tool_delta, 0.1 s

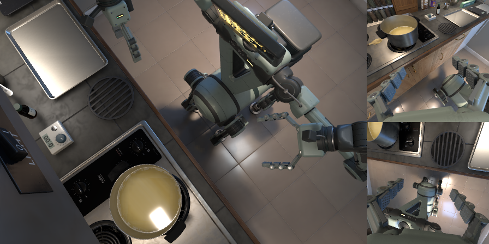R -164 698 398, 10 95 -30, -52 31 80, 116. L 224 733 117, -80 59 5, -11 -23 97, 116. Camera 1863, 0 97 23, 100 0 0

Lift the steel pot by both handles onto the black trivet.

R521485524516505504500 L509464518494505485500
